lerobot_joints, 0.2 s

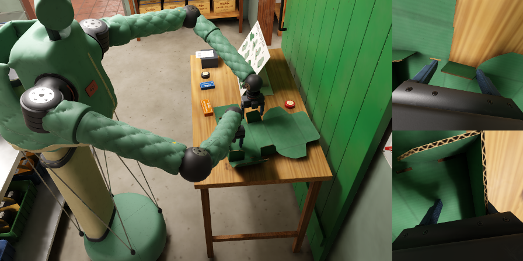R joints 75 12 -108 88 77 -70 -26, 699 129 16, -3 -1 -100, -96 -28 3, 76. L joints 77 49 -103 93 79 -67 -27, 795 324 59, 1 0 -100, 96 28 1, 90. Torso joints 853. Base. Camera 749 -1006 1263, -14 70 -70, 99 13 -7
{"right_j1.pos": 75.4, "right_j2.pos": 12.4, "right_j3.pos": -107.7, "right_j4.pos": 88.2, "right_j5.pos": 76.5, "right_j6.pos": -69.8, "right_j7.pos": -26.1, "right_grip.pos": 69, "left_j1.pos": 76.8, "left_j2.pos": 49.3, "left_j3.pos": -102.6, "left_j4.pos": 92.6, "left_j5.pos": 78.8, "left_j6.pos": -67.4, "left_j7.pos": -27.2, "left_grip.pos": 82, "t1.pos": 852.5, "forward.pos": 0.0, "left.pos": 0.0, "turn_left.pos": 0.0}

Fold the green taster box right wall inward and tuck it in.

{"right_j1.pos": 74.6, "right_j2.pos": 11.9, "right_j3.pos": -107.7, "right_j4.pos": 86.5, "right_j5.pos": 78.4, "right_j6.pos": -70.4, "right_j7.pos": -27.8, "right_grip.pos": 69, "left_j1.pos": 77.7, "left_j2.pos": 50.3, "left_j3.pos": -102.7, "left_j4.pos": 95.2, "left_j5.pos": 79.3, "left_j6.pos": -68.6, "left_j7.pos": -26.0, "left_grip.pos": 81, "t1.pos": 852.0, "forward.pos": 0.0, "left.pos": -0.1, "turn_left.pos": 0.0}
